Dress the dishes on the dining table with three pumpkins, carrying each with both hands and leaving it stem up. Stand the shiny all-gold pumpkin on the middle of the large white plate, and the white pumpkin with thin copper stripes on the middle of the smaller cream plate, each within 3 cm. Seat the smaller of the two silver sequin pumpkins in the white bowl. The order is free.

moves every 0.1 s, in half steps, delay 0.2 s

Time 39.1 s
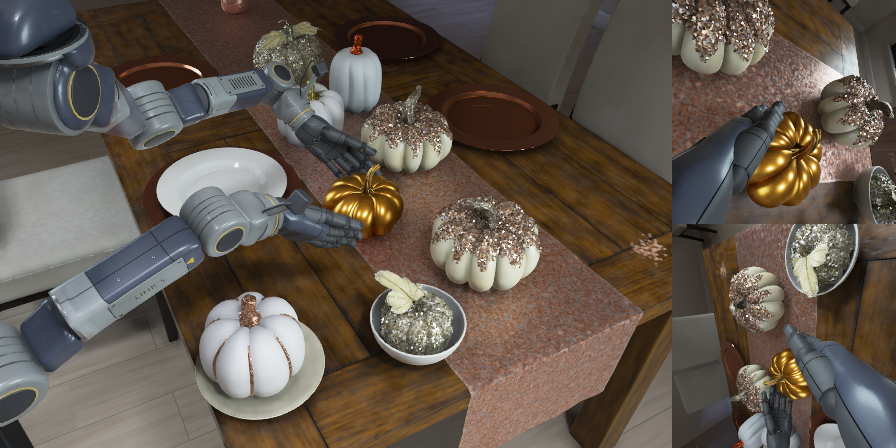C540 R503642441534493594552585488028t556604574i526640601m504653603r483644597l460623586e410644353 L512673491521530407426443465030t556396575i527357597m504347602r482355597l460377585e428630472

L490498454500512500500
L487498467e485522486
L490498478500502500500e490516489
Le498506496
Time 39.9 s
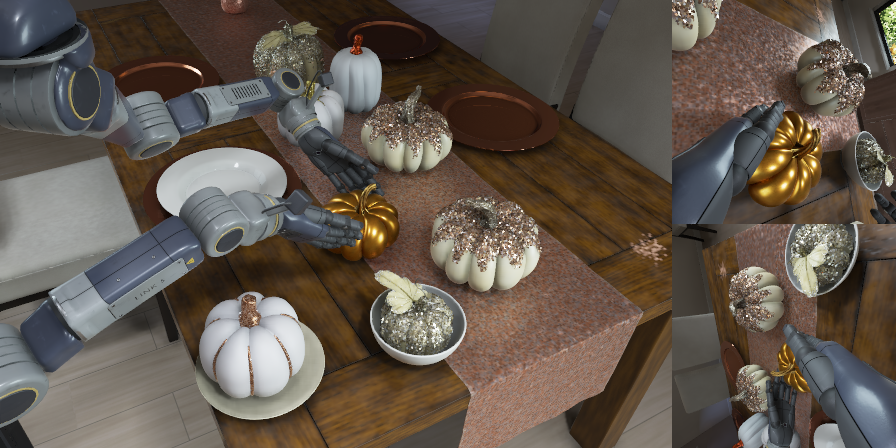C540 R503642441533493594552585488028t556604574i526640601m504653603r483644597l460623586e410645353 L509673479507530405421443476030t556396575i527357597m504347602r482355597l460377585e427633469

R502524515 L498496499501494503500
R507544527 L500496500503490507500
R508560537 L503496499502486508500
R509566543 L504494500503484511500
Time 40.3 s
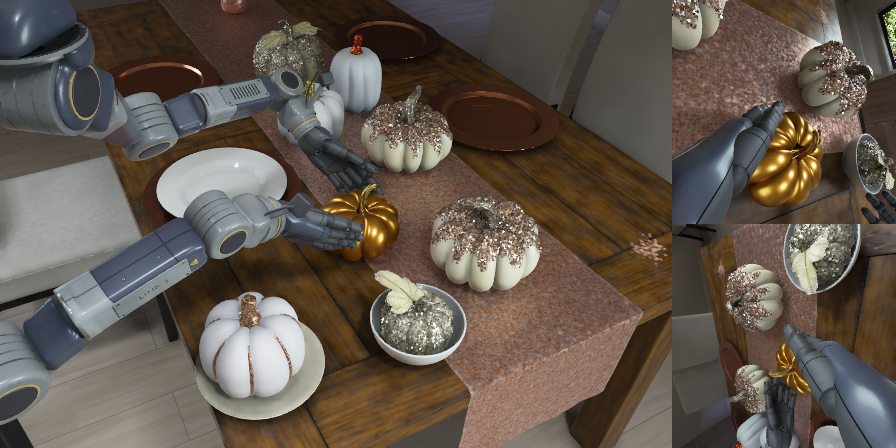C540 R504646443533492594552585488028t556604574i526640601m504653603r483644597l460623586e411644353 L509673479509531405423442473030t556396575i527357597m504347602r482355597l460377585e426634469

R509564543 L504494498503486511500
R506548536 L501494494502488508500
R503532530 L499496486501490505500
R502514524 L495496481
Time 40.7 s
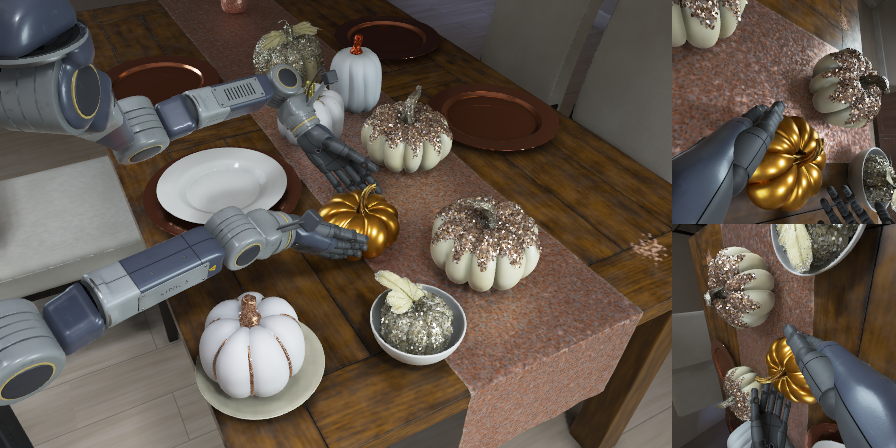C540 R507660453533492594552585489028t556604574i526640601m504653603r483644597l460623586e415639357 L511673479517534407431437464030t556396575i527357597m504347602r482355597l460377585e423635468

R501502522 L494496475
R500496516m500498502r500501500 L495498481
R496494511r499501500 L498496485
R495482509m498497503r499499502 L498484487497502501500r500504505
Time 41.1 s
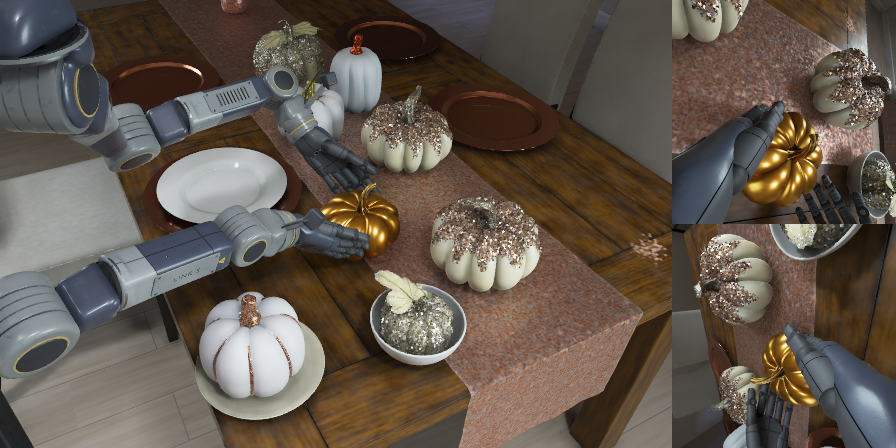C540 R508663458534493594552585488029t556604574i526640601m506654601r483647595l460623586e419632361 L511672476520535409434436461030t556396575i527357597m504346602r482351592l460377585e419637466

R494464506m497499500r499497504 L497468489
R494444506m496500498r500497504 L496450491r501505506
R494434506m495501498r500496505l500501498 L496438491r501505507
R494440506m495500498r501496505 L497446489m501501501r501506508
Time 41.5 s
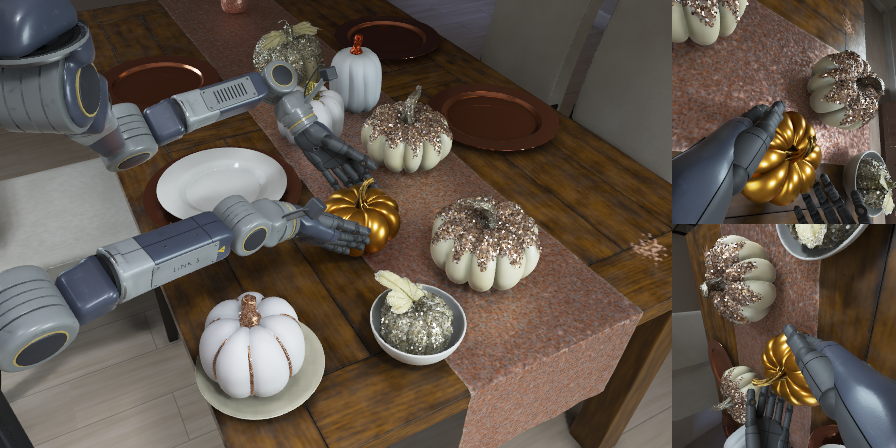C540 R508659459534495594551585486028t556604574i526640601m507653603r481648594l460623586e419631363 L511668475520536409434436460030t556396575i527357597m504346601r481351591l460377585e418637466

R494458506m495500498 L499462490
R495476504m496500497r502495506 L498480492m500502502r502509511
Rm495500496 Lr502510512
Rm495499498r503494508 Lm500501501r502511512
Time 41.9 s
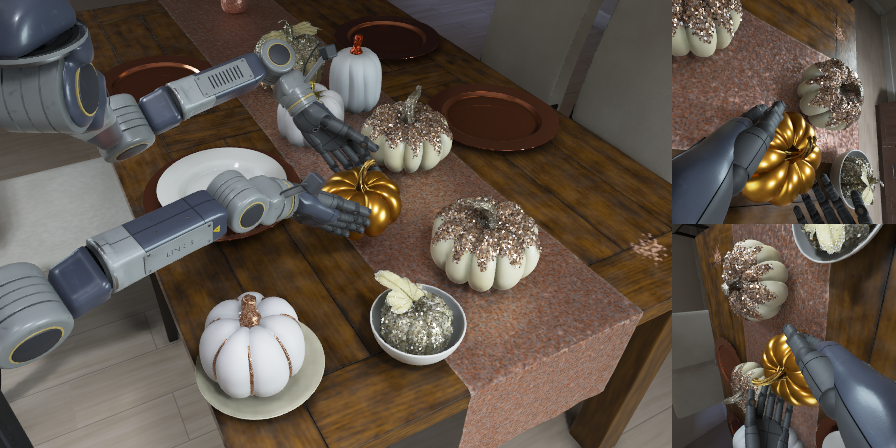C540 R508650459534495594551585486028t556604574i526640601m506654602r480648593l460622587e417631364 L511658475521536409434436460030t556396575i527357597m505346602r481350591l460377585e417634469

Rm495502495r503492509 Lm500499499r502511512
Rm496499500r503492510 Lr502511512
Rm496499502r503491511
Rm498498504r501490511 Lr501511512
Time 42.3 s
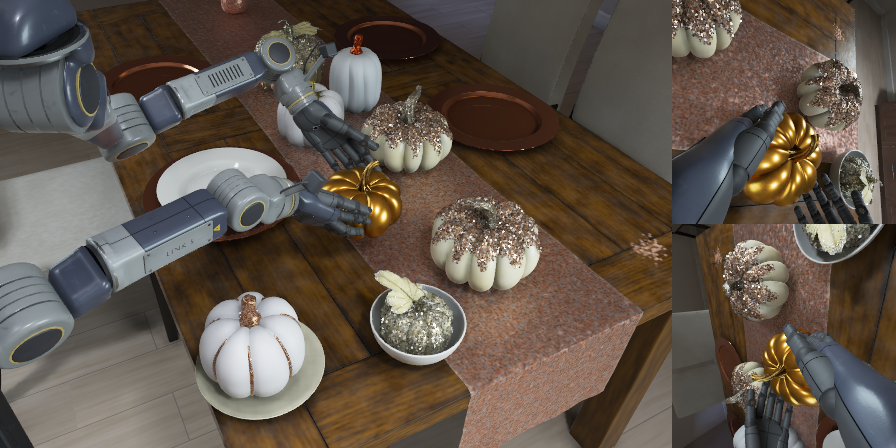C540 R508649459534495594551585486029t556604574i526641601m503656596r482649593l460622587e417631364 L511658475520536409434436460030t556396575i527357597m505347602r482353595l460377585e417634469

Rm498498504 Lr501512512
R487492511m499497504r500490511 L490496494496502500500r501512513
R475492518507494500500m499498504r500488512 L476496497496498500500r501513513
R459494526507488500500m499498504r500488512 L456498507496494500500
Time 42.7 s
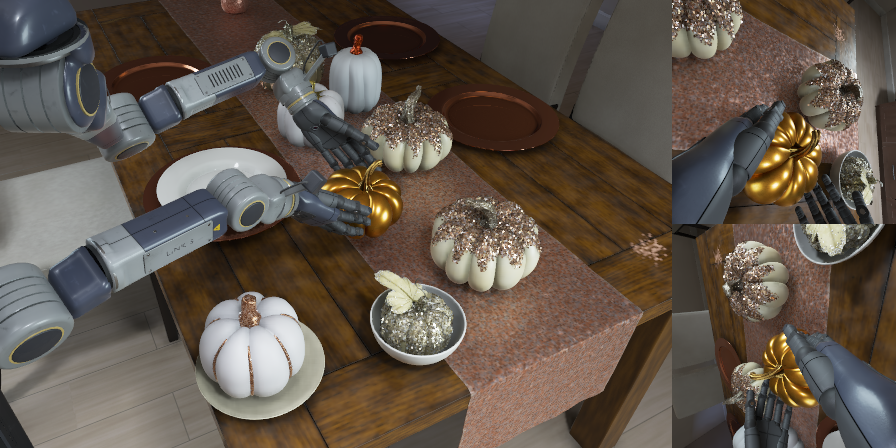C540 R508649458534496594551585485029t556604574i526641601m503655598r484647595l460622587e417631364 L511658476521537409434436459030t556396575i527357597m505347602r482354595l460377585e417634469

R443494533507486500500m499497504r499487512 L438498514494492499500r502513513e466518479
R426492542507482500500 L419498522493488500500r502513513e455520473
R415492549507478500500m499497503r498488511 L406498528493486500500e446518470
R407492554508476498500m499497503r498490510 L398500530496484500500e445514467
